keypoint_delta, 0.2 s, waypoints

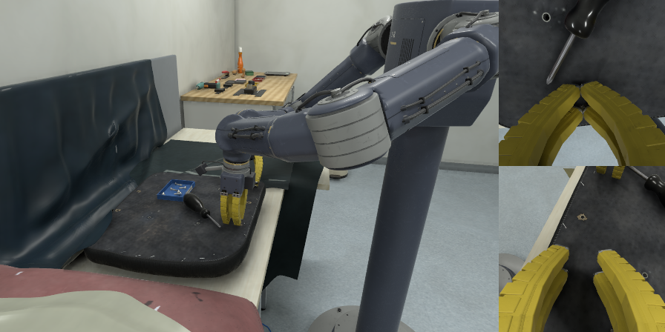R -3 468 954, 2 64 -77, -100 -2 -4, 31. L -37 480 755, -5 100 2, 23 0 97, 0. Camera 563, 0 39 92, 100 -1 0

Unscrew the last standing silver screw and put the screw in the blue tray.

R500506500496499500505500500 L504505496489500491511500492
